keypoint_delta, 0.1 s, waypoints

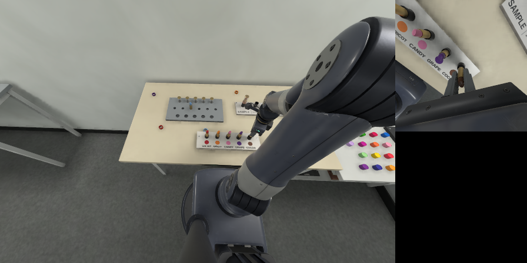R 282 582 330, 0 100 0, 48 0 88, 14. Base. Camera 664, 0 87 50, 100 0 0

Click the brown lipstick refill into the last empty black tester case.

R499511501508500511494500487 B500499500
